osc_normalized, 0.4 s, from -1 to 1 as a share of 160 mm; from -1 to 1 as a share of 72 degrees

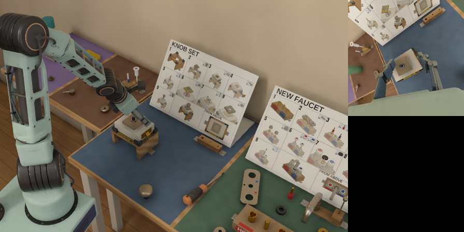R 495 -34 973, 53 -10 -84, -46 -87 -18, 76. Base. Camera -475 -615 1963, 68 31 -66, 42 -91 1

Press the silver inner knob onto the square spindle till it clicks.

[-0.023, -0.110, 0.020, 0.056, -0.032, -0.095, -0.10, 0.000, 0.000, 0.000]
